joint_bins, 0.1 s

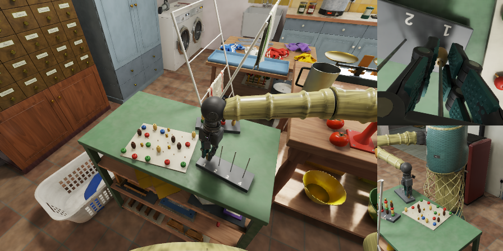R joints 97 41 74 120 89 78 -69, 617 -85 74, 0 0 -100, 55 84 0, 15. Torso joints 621. Base. Head 0 43. Camera 134 -1 676, 74 0 -68, 0 -100 0

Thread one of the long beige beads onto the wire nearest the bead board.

128 128 128 128 128 128 128 71 128 128 128 128 128 128
